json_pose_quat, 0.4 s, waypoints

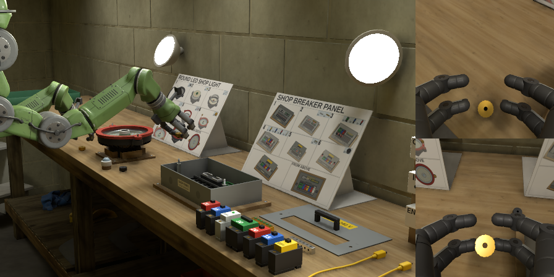R 678 -166 140, 67 9 -73, 14 -99 0, 17, tips 18 -17 130, 18 16 131, -18 17 130, -18 -17 130. L 513 341 52, 52 40 -76, 60 -80 -1, 43, tips 18 32 133, 18 -27 131, -18 -27 131, -18 29 131. Base. Camera -240 -1791 544, 51 83 -22, 85 -53 0
{"right": {"position": [0.678, -0.166, 0.140], "rotation": [0.025, -0.929, -0.065, -0.363], "gripper": 0.017, "thumb": [0.018, -0.017, 0.130], "index": [0.018, 0.016, 0.131], "middle": [-0.018, 0.017, 0.130], "ring": [-0.018, -0.017, 0.130]}, "left": {"position": [0.513, 0.341, 0.052], "rotation": [0.114, -0.889, -0.298, -0.330], "gripper": 0.043, "thumb": [0.018, 0.032, 0.133], "index": [0.018, -0.027, 0.131], "middle": [-0.018, -0.027, 0.131], "ring": [-0.018, 0.029, 0.131]}, "base": [0.000, 0.000, 0.000]}

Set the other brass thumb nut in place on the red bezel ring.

{"right": {"position": [0.678, -0.165, 0.140], "rotation": [0.023, -0.929, -0.060, -0.364], "index": [0.018, 0.017, 0.131], "middle": [-0.018, -0.005, 0.118], "ring": [-0.018, 0.005, 0.116]}, "left": {"position": [0.513, 0.338, 0.047], "rotation": [0.112, -0.889, -0.297, -0.330], "gripper": 0.039, "thumb": [0.018, 0.028, 0.131], "index": [0.018, -0.026, 0.131], "middle": [-0.018, -0.026, 0.131], "ring": [-0.018, 0.026, 0.131]}}
